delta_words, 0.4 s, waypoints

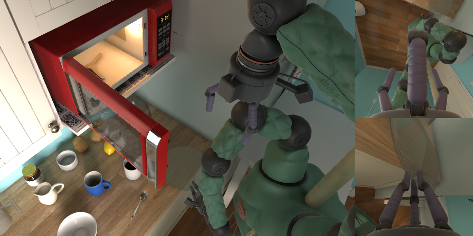R 152 1190 580, -37 32 87, -12 -95 30, 16. L 145 421 355, 0 100 0, -14 0 99, 102. Camera 1190, 5 77 64, 100 -6 0

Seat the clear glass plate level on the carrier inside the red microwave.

R left 3 up 29 near 4 tipaway 1 close 16 L left 1 tipaway 0
